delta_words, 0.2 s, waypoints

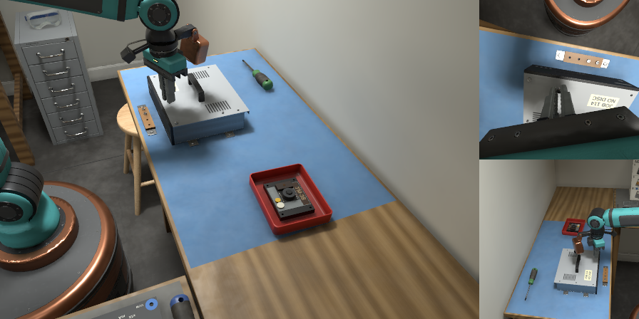R -165 537 828, 0 100 0, -71 0 70, 8. Camera 633, 2 67 74, 100 -3 0

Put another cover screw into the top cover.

R right 48 near 13 ccw 32 close 8
